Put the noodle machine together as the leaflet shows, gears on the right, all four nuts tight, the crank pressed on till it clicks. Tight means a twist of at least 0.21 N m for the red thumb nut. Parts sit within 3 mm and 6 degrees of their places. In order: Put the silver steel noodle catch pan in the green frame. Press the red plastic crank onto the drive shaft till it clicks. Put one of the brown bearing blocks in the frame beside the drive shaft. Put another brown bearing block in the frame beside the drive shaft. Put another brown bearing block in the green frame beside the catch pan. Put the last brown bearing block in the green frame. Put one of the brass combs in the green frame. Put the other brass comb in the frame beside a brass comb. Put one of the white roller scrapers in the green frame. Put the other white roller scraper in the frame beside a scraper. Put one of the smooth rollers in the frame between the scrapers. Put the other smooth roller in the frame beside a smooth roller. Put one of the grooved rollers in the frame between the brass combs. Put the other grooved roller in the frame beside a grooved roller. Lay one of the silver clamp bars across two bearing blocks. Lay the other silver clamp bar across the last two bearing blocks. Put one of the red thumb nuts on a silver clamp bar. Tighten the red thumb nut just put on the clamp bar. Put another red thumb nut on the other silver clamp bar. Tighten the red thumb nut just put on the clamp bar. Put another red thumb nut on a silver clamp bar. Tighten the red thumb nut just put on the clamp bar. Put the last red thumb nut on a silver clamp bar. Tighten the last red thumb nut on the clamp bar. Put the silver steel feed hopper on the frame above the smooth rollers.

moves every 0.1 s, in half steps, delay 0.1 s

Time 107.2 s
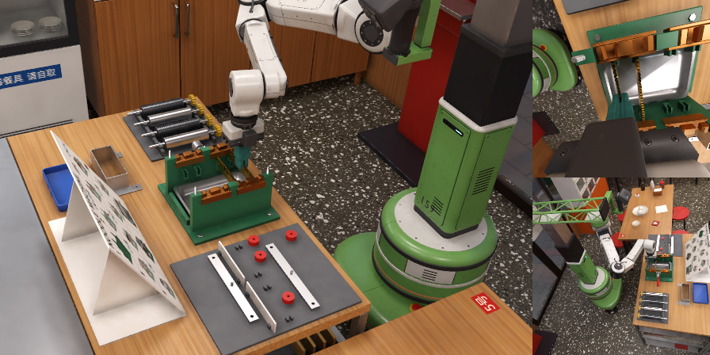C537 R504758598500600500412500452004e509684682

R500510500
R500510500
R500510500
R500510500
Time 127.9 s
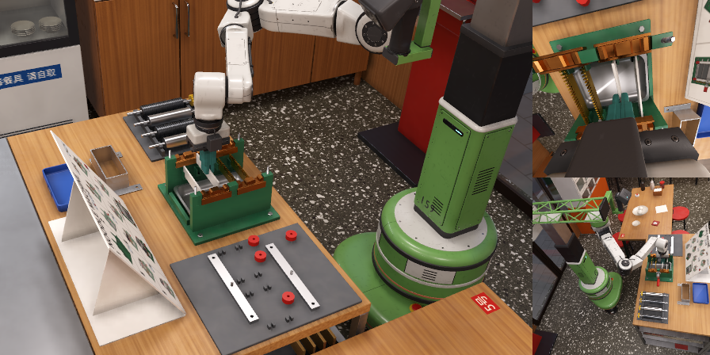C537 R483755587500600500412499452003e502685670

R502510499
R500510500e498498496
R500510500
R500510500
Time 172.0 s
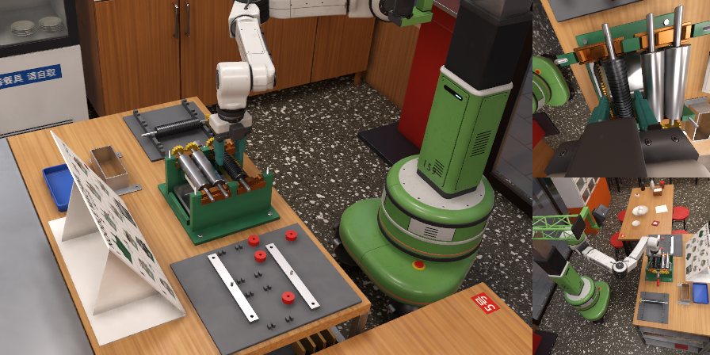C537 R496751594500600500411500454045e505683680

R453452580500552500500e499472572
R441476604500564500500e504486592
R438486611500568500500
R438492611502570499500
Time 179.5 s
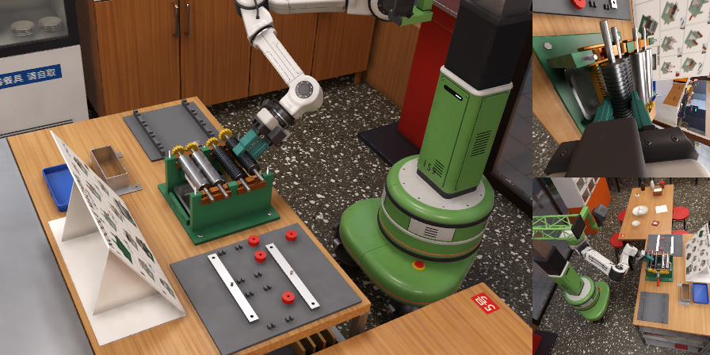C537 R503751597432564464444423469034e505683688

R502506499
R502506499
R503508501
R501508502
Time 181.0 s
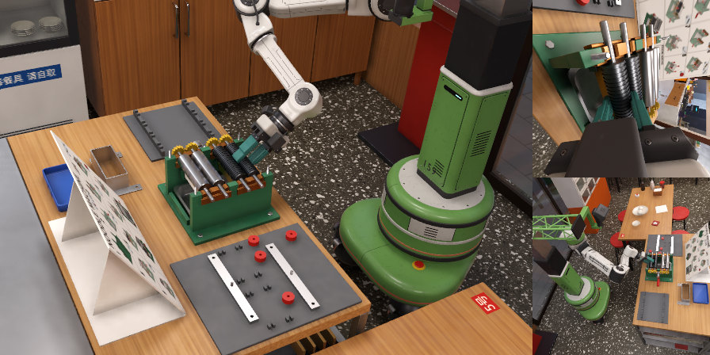C537 R503756597432564464444423470034e506687688

hold
R502500499
R502498499e498494496
R511488503e498490496
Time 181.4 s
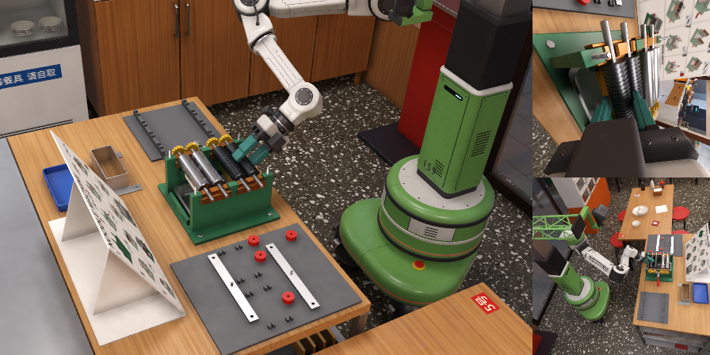C537 R503756597432564464444423470040e506687688

R519474511502500499500e497480499
R522460507507500487500
R520452503514500475500
R521454510524502459500e498464528
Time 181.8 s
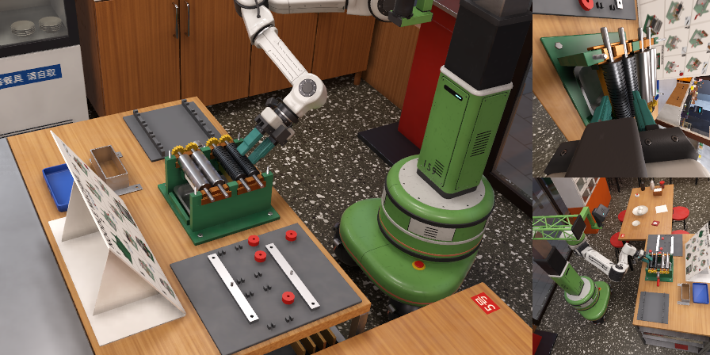C537 R506750599436569466439428467040e505682688

R526462520530502444500e503508541
R524468521533500438500e505532527
R521468514534500435500e501516502
R518468509533500441500e497488477
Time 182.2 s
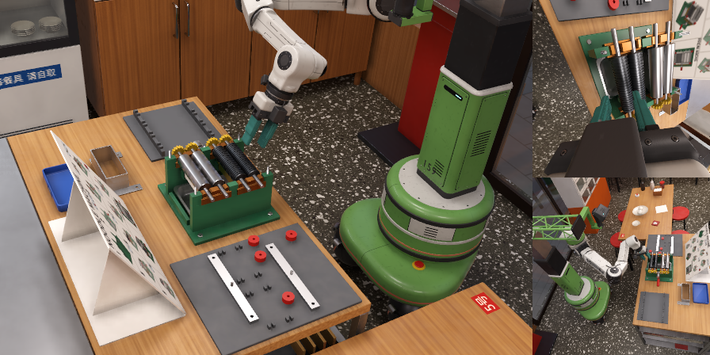C537 R511742602468593484418464456040e505681694

R515472508526500451500e496476475
R512480505518500466500e497478477
R505490502509500482500e499490485
hold
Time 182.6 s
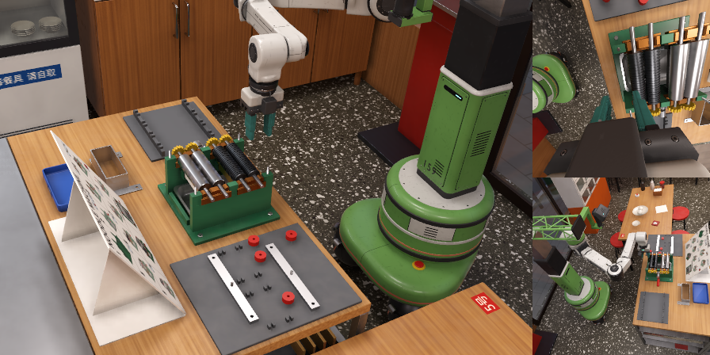C537 R514737603499600499412499453040e505678689

hold
hold
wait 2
B502502500
B507509500
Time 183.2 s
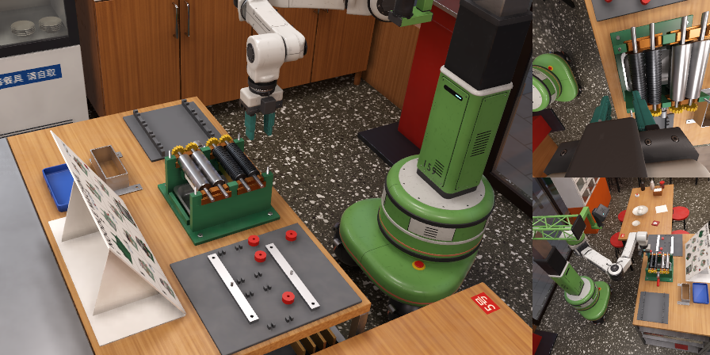C537 R514737603500600500412500453040e505678689

B515520500
B522529500
B527536500
B530540501
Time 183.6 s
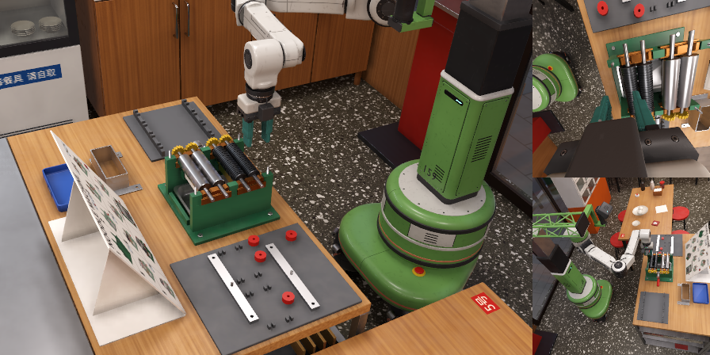C537 R512737593500600500412500453040e503678679

B530540501
B529538500
B524532500
B518523501
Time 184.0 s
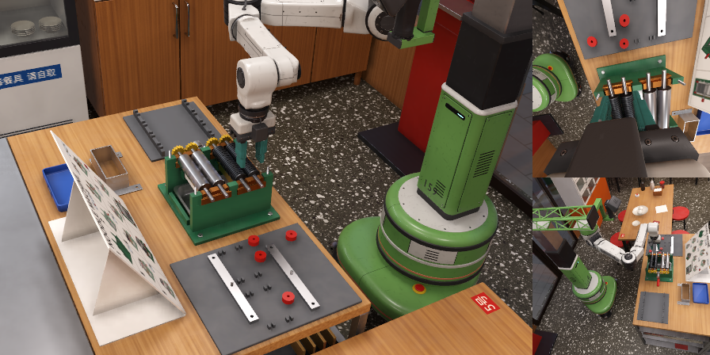C537 R509737572500600500412500452040e499677657

B510513500
hold
hold
hold
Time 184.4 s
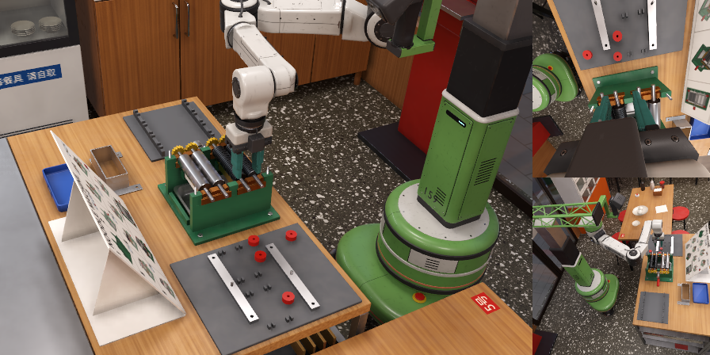C537 R507737564500600500412500452040e498677649

hold
hold
hold
R511500486500500500496
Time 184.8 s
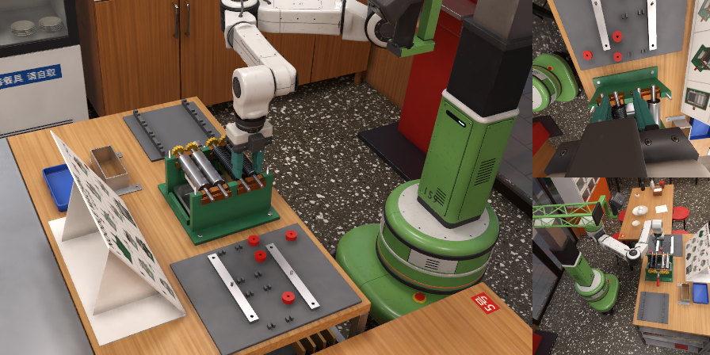C537 R507737563500600500412500452040e498677649

R523502470
R541508448
R554512430
R566520414e510512405
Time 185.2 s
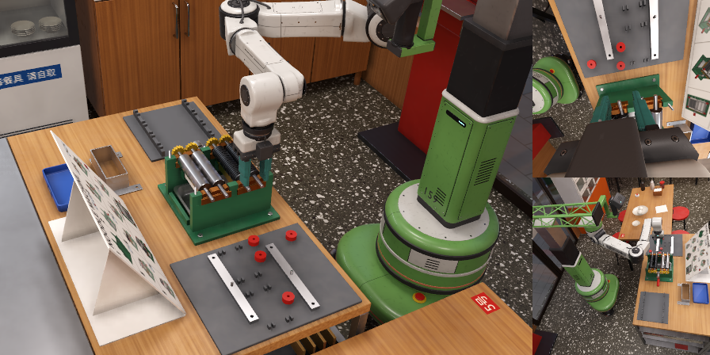C537 R513738556500600500412500452038e498678643

R572528409e517514397
R572540409e524524398
R568552413500502500500e530532401
R557566426e532540418
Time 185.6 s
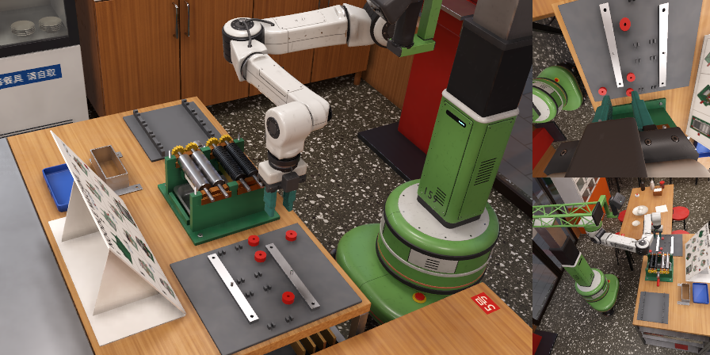C537 R528745537500600501412500453036e501682621

R546578441e532548436
R528578463e524542463
R515570481
R504552494
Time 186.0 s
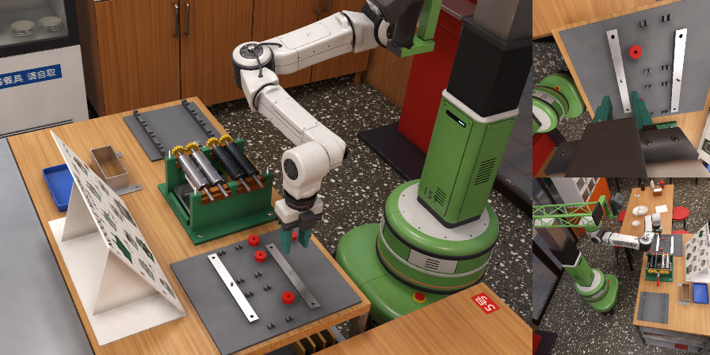C537 R536761526500600501412500453036e508691607

R499538498
R500522500
R501512502
R500504500
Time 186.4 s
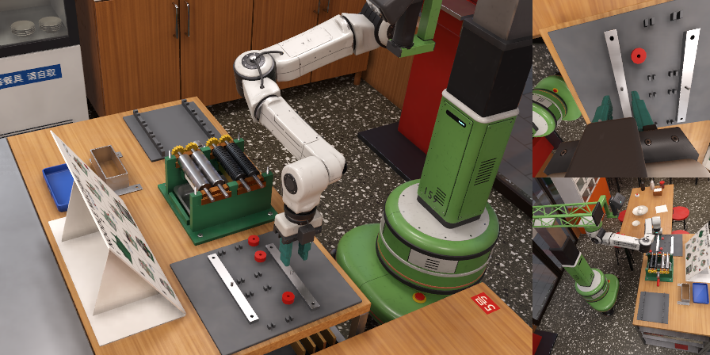C537 R537768525500600500412500453036e509696606

hold
R500500500
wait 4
R499498498
hold
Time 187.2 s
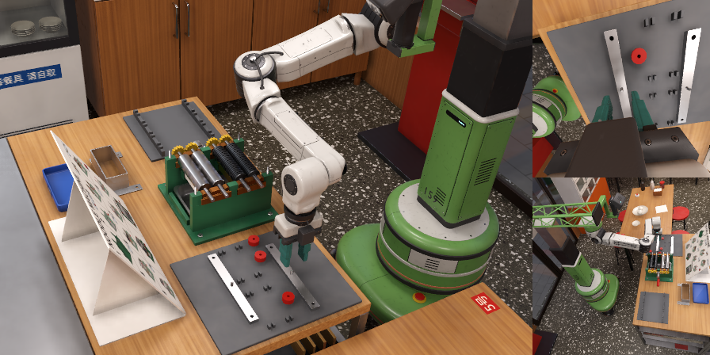C537 R536769525500600500412500453036e510696606

hold
hold
R499516498
R498534496
R498546496
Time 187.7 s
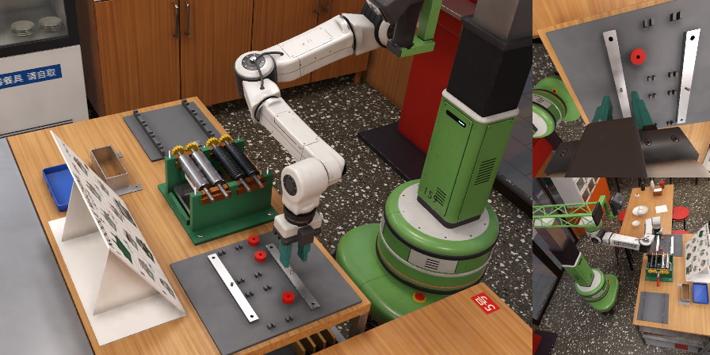C537 R536770525500600500412500453036e510697605

R499546498497500499500
R500540500e505518502
R501530502
R500516500
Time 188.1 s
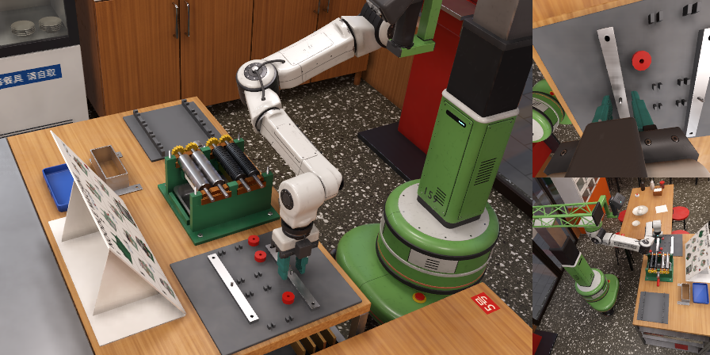C537 R536778524500600500412500453036e512702605

hold
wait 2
R500498500500500500464
hold
hold
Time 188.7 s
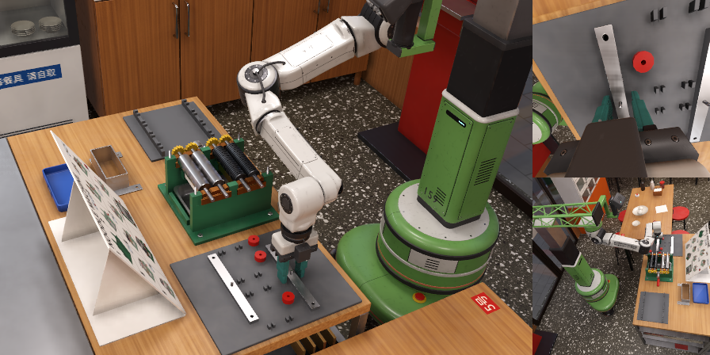C537 R536781524500600499412500453036e512703605

hold
hold
hold
R500496500
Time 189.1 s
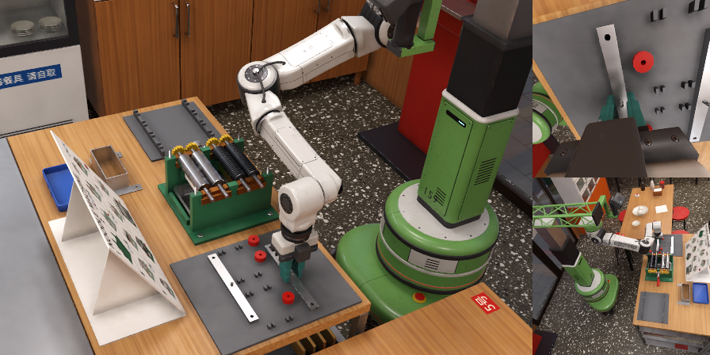C537 R536781524500600499412500453022e512703605

R500480500
R500458500
R499426503
R495400507500504500500e480446508
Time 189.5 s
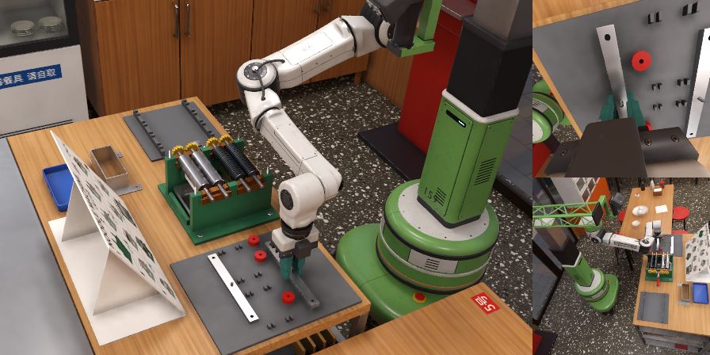C537 R536777524500600499412500453022e511701605

R483384524502514499500e471434526
R469386545502524499500e466436547
R454400568502536499500
R443420586500546500500
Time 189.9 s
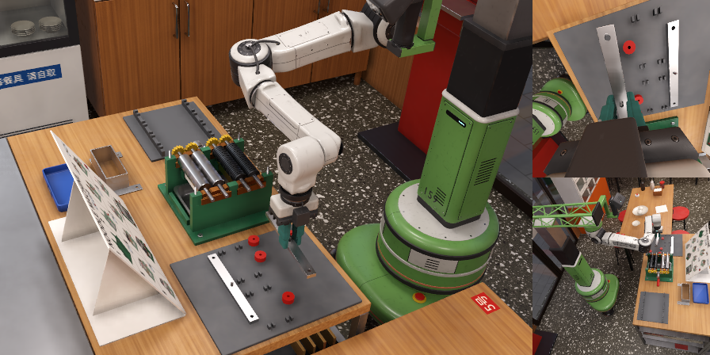C537 R532755529500600499408500462022e505689611

R434442599500554500500
R429458606502556499500e476480616
R426474610502558499500e484482618
R426484610502560499500e493490618
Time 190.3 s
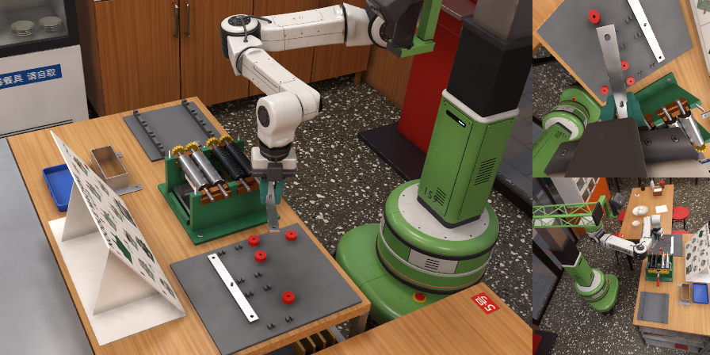C537 R519742549500600499400500497022e499683633

R425494613502560499500e502498618
R425496613502560499500e510500616
R425500613502560499500e517502613
R426500610500560500500e524502609
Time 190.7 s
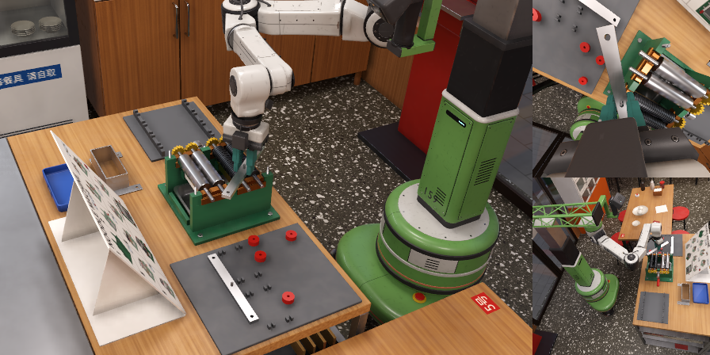C537 R504740572500600500408500540022e499682658

R428502609501558502500e529502600
R432504604501556502500e531506587
R439508592502550499500e528508569
R451508575502540499500e524506551
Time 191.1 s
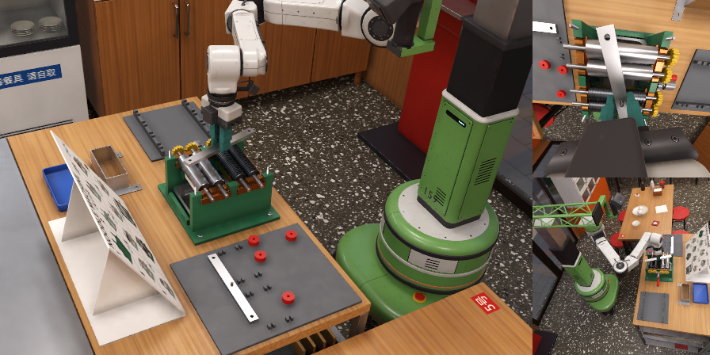C537 R489741595500600500433500574022e505683680

R464510552500528500500e517504534
R478512532501518502500e512504523
R490512516e506504512
R497510504500502500500
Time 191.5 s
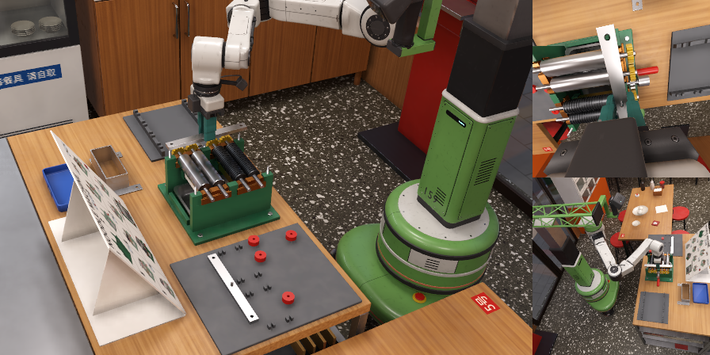C537 R481743607500600500451500587022e509685688

hold
hold
R500498500
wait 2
R500502500
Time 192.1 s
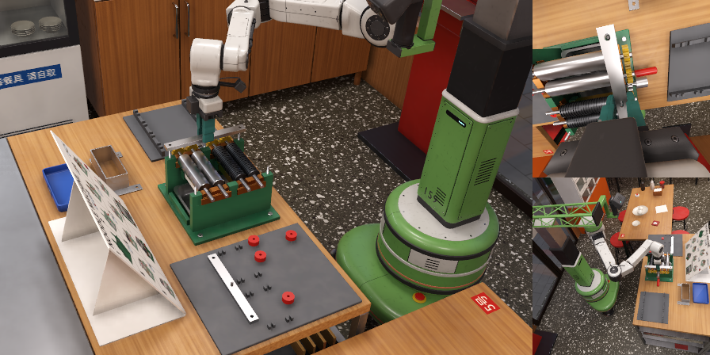C537 R480745608500600500452500588022e510685689

R499506498
R499508498
R499506498
R499504498
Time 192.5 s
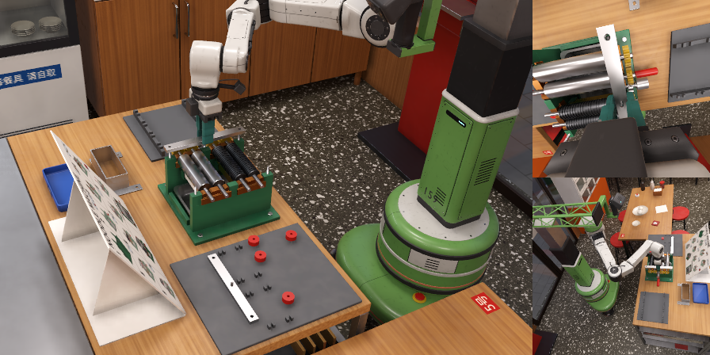C537 R480746608500600500452500588022e510686688

R501502497
R502500499
R504500503
R502500504
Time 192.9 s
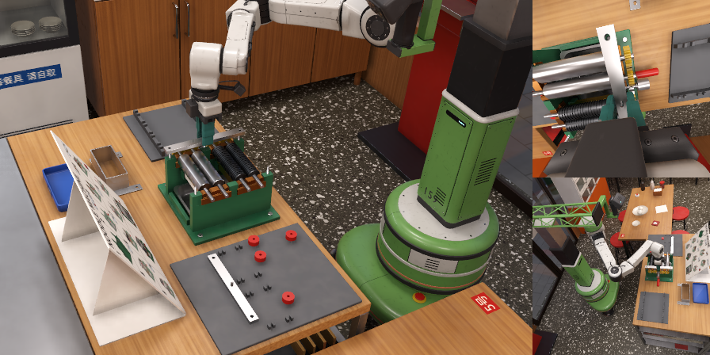C537 R480747607500600500452500588022e510687688

R499500503
R496500500
R496500497
R500500496
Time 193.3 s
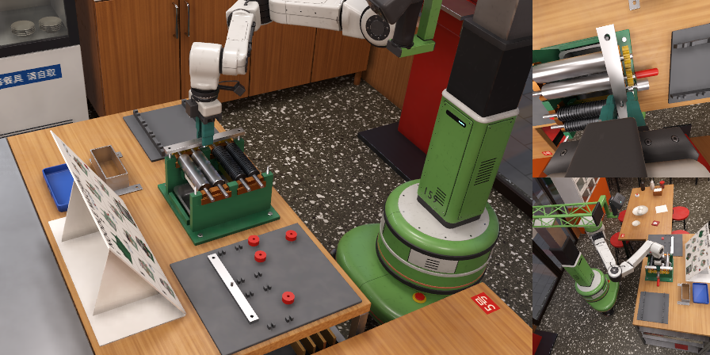C537 R480747608500600500452500588022e510687688

R503500496
R504502500
R503504501
R500506500
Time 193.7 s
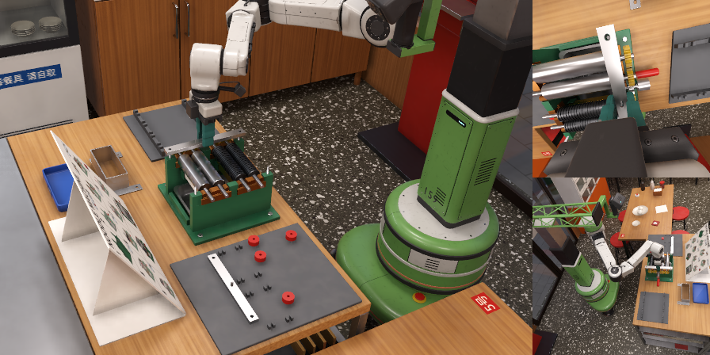C537 R480748607500600500452500588022e510687688

R498508501
R498508501
R500508500
R500508500
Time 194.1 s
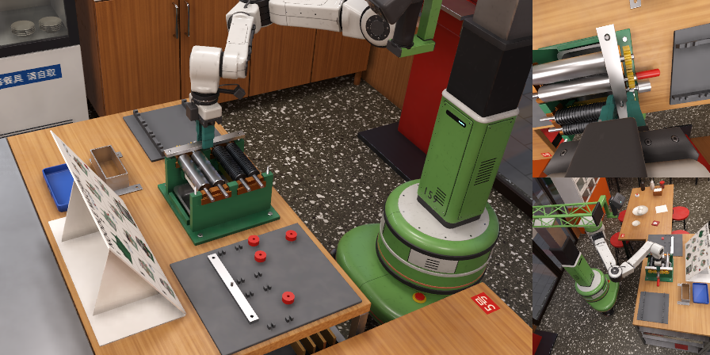C537 R480749607500600500452500588022e510688688

R500508500
R501508502
R500508500
R500508500
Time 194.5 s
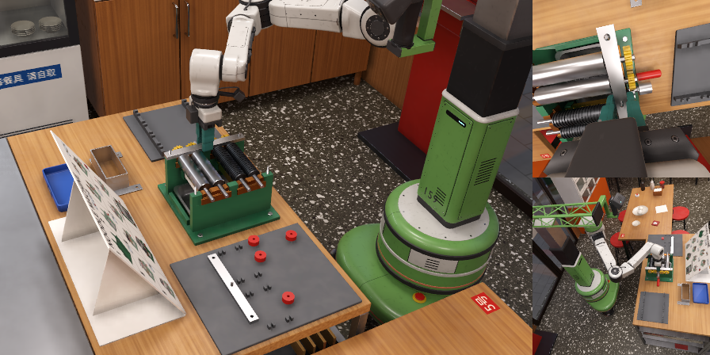C537 R480751607500600500452500588022e510690688

hold
hold
R500498500500500500500
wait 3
R500500500500500500515
R500500500500500500509
hold
hold
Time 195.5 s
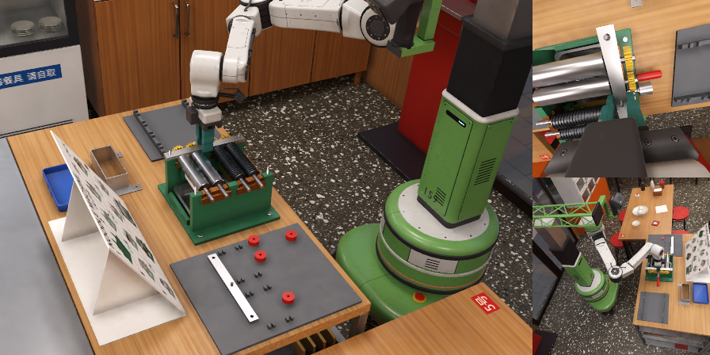C537 R480752607500600500452500588024e510690688

R500498500
R502486499
R501470497
R505454479500490500500
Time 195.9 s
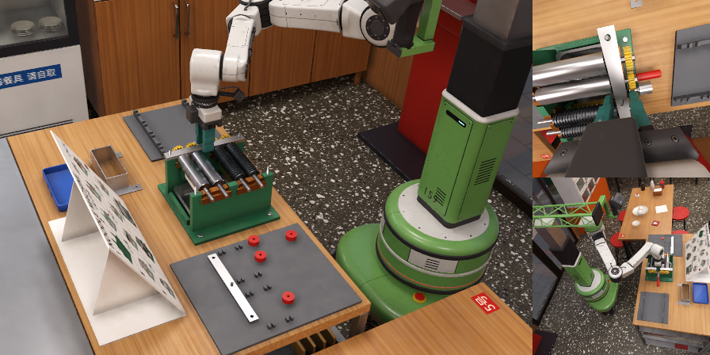C537 R480751607500600500452500588031e510690688

R511448456500478500500
R519460423500464500500
R525480395500450500500e462478414
R530494379499442498500
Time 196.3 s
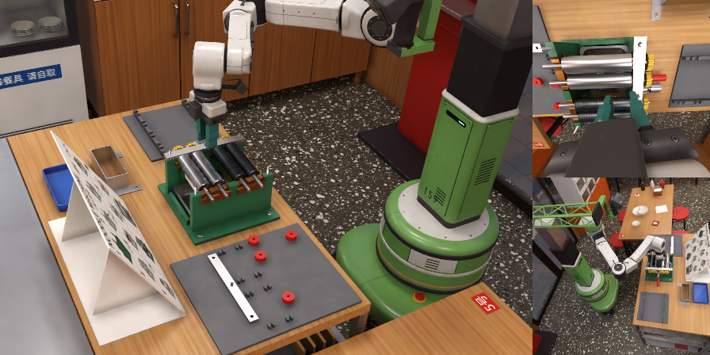C537 R482741595500600500436500577031e506685681

R530496379500442500500
R530498379500442500500
R531500376500440500500e485492382
R531502376500440500500e493492380
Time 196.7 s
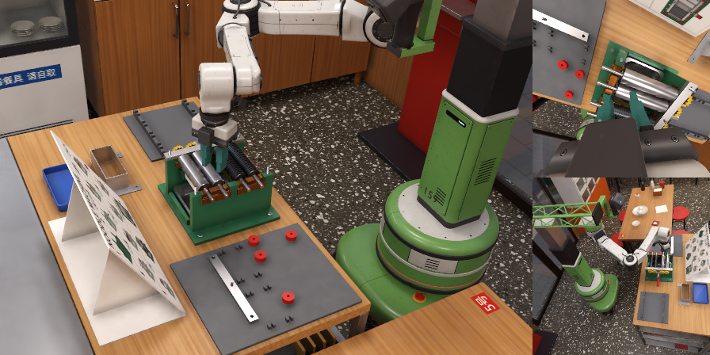C537 R489741570500600500410500543031e499683658

R530504379498442501500e501494383
R530510379498442501500e510502383
R530514379498442501500e518502381
R528524380500442500500e527506383
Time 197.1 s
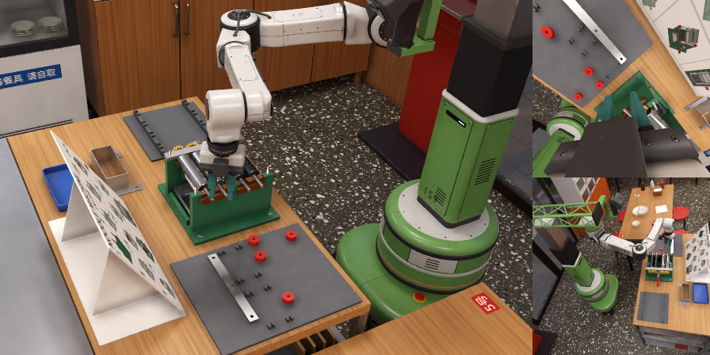C537 R495742544500600501400500501031e499682633

R528534384498444501500e535510383
R527552394498450501500
R521566410498456501500
R515572436498470501500
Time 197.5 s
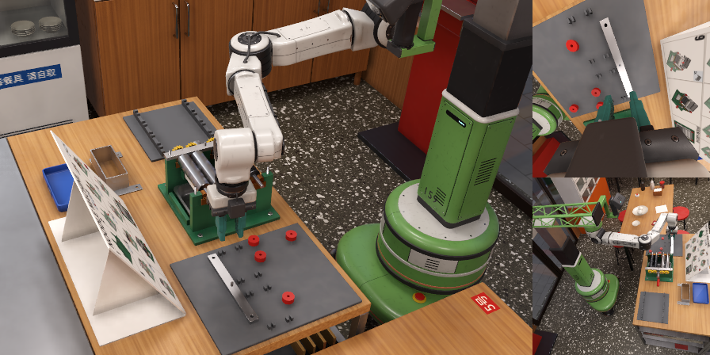C537 R500751520501600501407501463031e506684608

R507570465498484501500
R502558486498494501500
R498542496
R500526500
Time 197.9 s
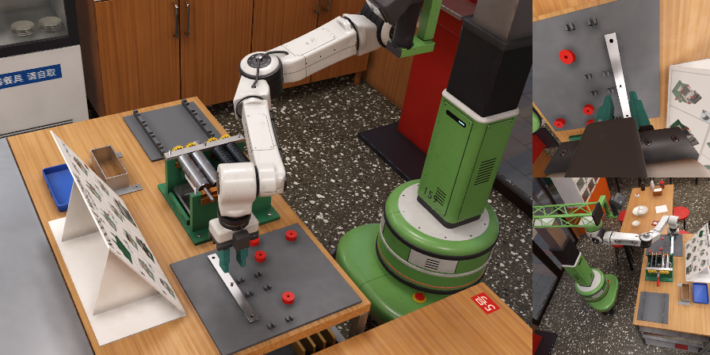C537 R502764513501600500412501452031e513692598

R498514501500500500500e503504501
R500508500e502498499
R500502500
hold
